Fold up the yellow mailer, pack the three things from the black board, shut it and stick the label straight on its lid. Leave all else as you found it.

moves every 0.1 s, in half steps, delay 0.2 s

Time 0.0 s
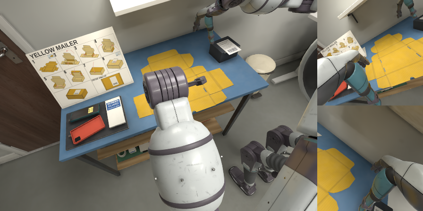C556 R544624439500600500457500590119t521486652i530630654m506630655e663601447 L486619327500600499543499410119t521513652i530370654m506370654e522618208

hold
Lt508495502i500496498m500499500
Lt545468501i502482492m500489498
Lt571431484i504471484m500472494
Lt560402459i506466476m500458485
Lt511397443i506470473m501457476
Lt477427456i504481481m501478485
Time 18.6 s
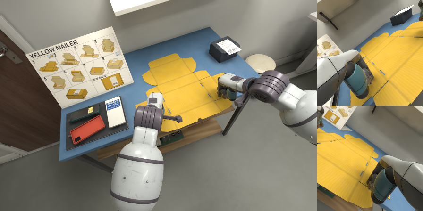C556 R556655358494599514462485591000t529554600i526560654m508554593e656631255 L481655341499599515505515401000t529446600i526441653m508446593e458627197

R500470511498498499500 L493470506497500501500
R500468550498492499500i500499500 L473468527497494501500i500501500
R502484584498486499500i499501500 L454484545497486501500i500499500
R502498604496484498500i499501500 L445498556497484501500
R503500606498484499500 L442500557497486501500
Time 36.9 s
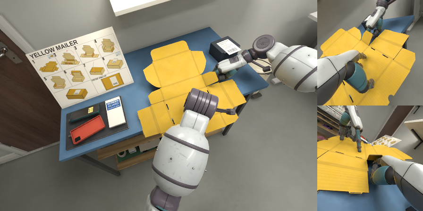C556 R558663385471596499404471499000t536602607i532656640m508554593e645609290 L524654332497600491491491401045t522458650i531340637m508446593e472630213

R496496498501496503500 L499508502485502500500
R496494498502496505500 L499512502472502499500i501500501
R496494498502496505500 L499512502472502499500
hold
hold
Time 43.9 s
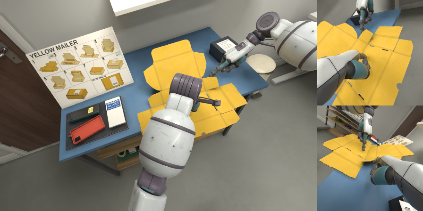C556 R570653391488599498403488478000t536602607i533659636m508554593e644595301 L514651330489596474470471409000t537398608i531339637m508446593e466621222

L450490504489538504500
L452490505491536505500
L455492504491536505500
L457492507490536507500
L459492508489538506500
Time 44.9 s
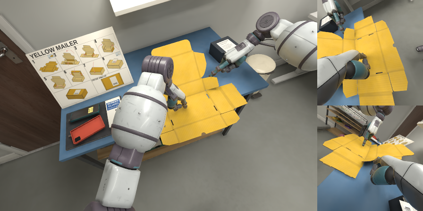C556 R570653391489599498403488478000t536602607i533659636m508554593e644595301 L491646333461589475425454452000t537398608i531340637m508446593e454604234

hold
Li501496497
L500514500
hold
hold
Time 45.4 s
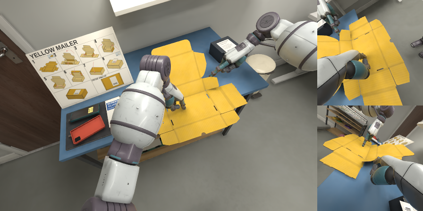C556 R570653391489599498403488478000t536602607i533659636m508554593e644595301 L489648335459589479421454460000t537398608i531340637m508446593e454603236

R500500504
R501502507
hold
hold
hold
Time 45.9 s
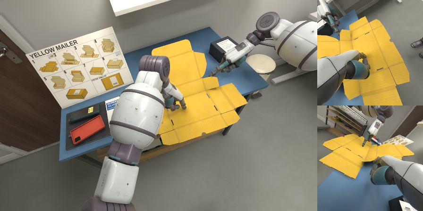C556 R570653391489599498403488478000t536602607i533659636m508554593e643595301 L489648335460589479420454460000t537398608i531338636m508446593e454603235

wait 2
L502514501
L502516501
hold
L503514499
L503514499
hold
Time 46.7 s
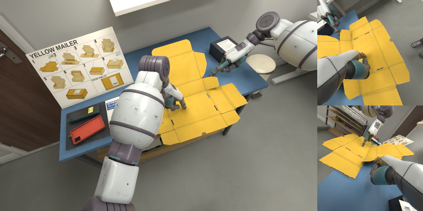C556 R570653392489599498403488478000t536602607i533659636m508554593e643595301 L489648335460589479420455460000t537398608i532338635m508446593e454603235

hold
R513502481501502498500
R522504460500504496500
R526508435499504497500 L503516499
R514506428i500500499
R494510425
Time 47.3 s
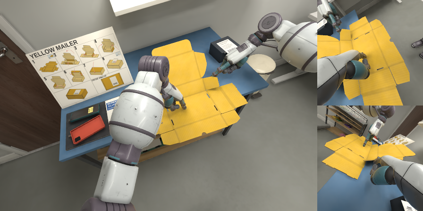C556 R573653388490600498403490479000t536602607i533659636m508554593e649597298 L488648336460589479420455460000t537398608i532338635m508446593e454603235

R470512430
R451516443
R441516461
R435514484i500501499
R436514502e459502515
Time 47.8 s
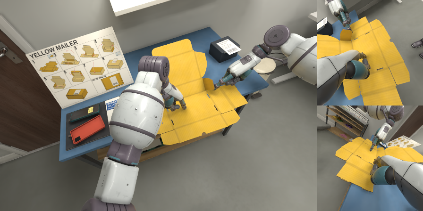C556 R570655370491600499402490480000t536602607i532658636m508554593e660606287 L489648335460589479420455460000t537398608i531338636m508446593e454603235

R441512520
R456508526i500500499
R496498505501506498500i500500499
R537490475502510496500i500501498
R564488454502512496500
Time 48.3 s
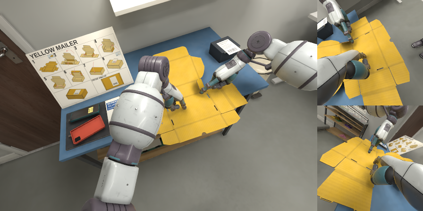C556 R555658370490600498403490480000t536602607i533658636m508554593e649606291 L489648335460589479420455460000t537398608i532338635m508446593e454603235

R567488451501514498500 L505514498
R564490454499516497500
R563490456499518497500
R561492455499518497500
R560492459499518497500
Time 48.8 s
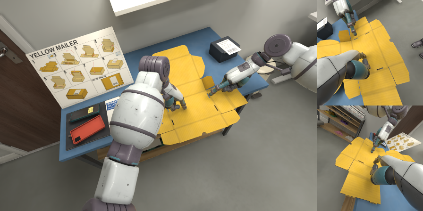C556 R568655361493600500401493490000t536602607i533659634m508554593e667608281 L489648335460589479420455460000t537398608i531338635m508446593e454603235

R537496475498512499500 L503516499
R515498491
hold
hold
hold
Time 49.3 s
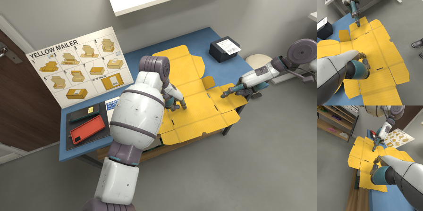C556 R579653353495600501400495502000t536602607i533659634m508554593e682607272 L489648335460589479420455460000t537398608i531337635m508446593e454603235

hold
R512506527499496502500
R520510553499492506500
R527510569499490508500
R522512569499490508500
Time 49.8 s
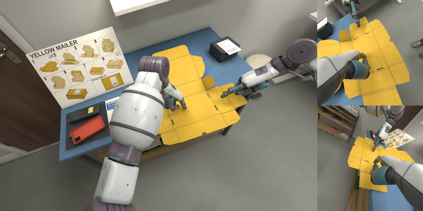C556 R580653354495600501400495501000t536602607i533659634m508554593e681607273 L489648335460589479420455460000t537398608i531337635m508446593e454603235

R508512576499490506500
R487516584500492504500
R476518590501492503500
R472520588501492503500
R465524570501494503500
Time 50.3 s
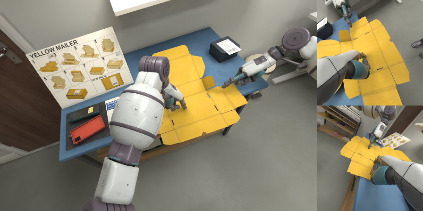C556 R583655372488599499401487493000t536602607i533659634m508554593e670606282 L489648335460589479420455460000t537398608i531337635m508446593e454603235

R458528551501498503500 L503518499
R454532539501500503500 L503516499
R450530535501500503500
R438520516501500503500
R427510496
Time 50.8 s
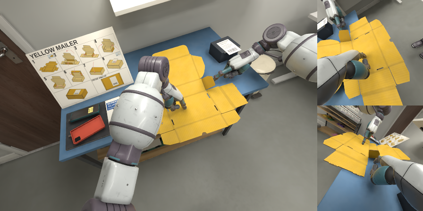C556 R573661387484599498402484489000t536602607i533659634m508554593e649602294 L489649335461590479420456460000t537398608i531337635m508446593e454603235

R442504483501502507500
R463500484500502515500e499518487
R482498481498500519500
R482496477498498519500
R484496476499492517500
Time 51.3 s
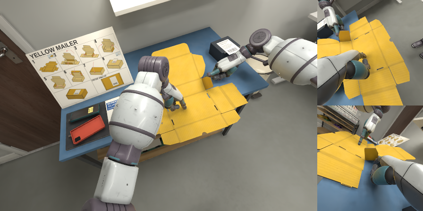C556 R560663387478598498403478489000t536602607i532656636m508554593e641604295 L489649336461590479420456460000t537398608i532338635m508446593e454603235

R485492480499484513500
R488490484499482506500
R492488483500484500500
R496490483500490496500
R498490486501492494500
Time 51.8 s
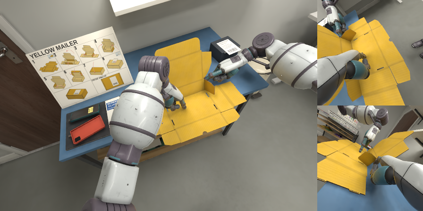C556 R557661382465594494408465483000t536602607i530654637m508554593e641606293 L489648336460589479420455460000t537398608i531338636m508446593e454603235

hold
hold
hold
hold
R492500509501496503500
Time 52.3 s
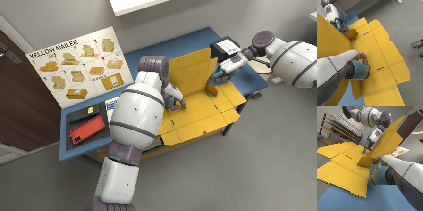C556 R558659380468594492408467479000t536602607i530654637m508554593e642606293 L489648336461590479420455460000t537398608i531338636m508446593e454603235

R489504519500496504500
R488506523502502501500
R491510520502510496500
R495510517502512490500
R499510517504510486500
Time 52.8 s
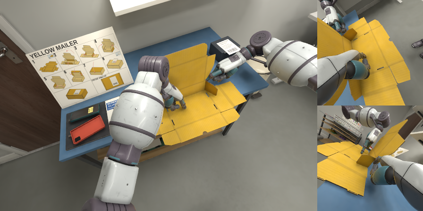C556 R556661383466594492409465479000t536602607i532656636m508554593e638604295 L489648336461590479420455460000t537398608i531338635m508446593e454603235

R502510521505508485500i501501499
R508510521503506484500
R523506523502504486500
R542500523503502488500i500500499
R568490519503500488500
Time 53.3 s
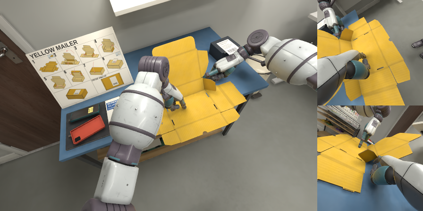C556 R557663387476597496404476486000t536602607i533658634m508554593e638603296 L489649335460589479420455460000t537398608i530338635m508446593e454603235

R580474511502500486500
R564456489501500483500e573486493
R534444463502500481500
R515440446503498479500
R510442448503498479500
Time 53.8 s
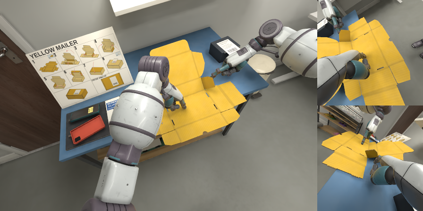C556 R573656388488599499402488486000t536602607i533658633m508554593e648599297 L489648336461590479420455460000t537398608i531338635m508446593e454603235

R507462468499500487500
R503486488498500495500
hold
hold
hold
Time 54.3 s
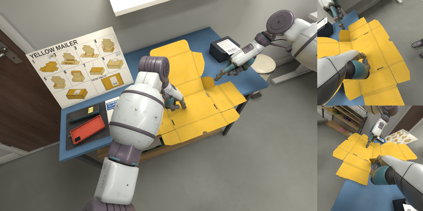C556 R576646379501600501401501485000t536602607i533658633m508554593e660598294 L489648335460589479420455460000t537398608i530338635m508446593e454603235

hold
hold
R499504502
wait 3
R482516507500500496500
R466528509501498494500
R455522493 L503518499
